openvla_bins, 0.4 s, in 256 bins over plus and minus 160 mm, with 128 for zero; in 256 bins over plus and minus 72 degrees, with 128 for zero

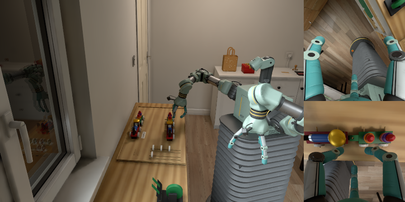R 181 104 1783, -22 89 40, 55 -22 80, 57, tips 0 -37 146, 32 18 147, -32 18 147. L 407 196 990, 0 92 39, -96 -11 27, 142, tips 0 82 147, 71 -41 147, -71 -41 147. Base. Camera 1697, 0 -92 -39

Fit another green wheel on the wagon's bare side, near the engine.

113 166 48 128 130 125 103 128 128 128 128 128 128 128 128 128 128 128 128 128 128 128 255 128 128 128 128 128 128 128 128 128 128 128 128
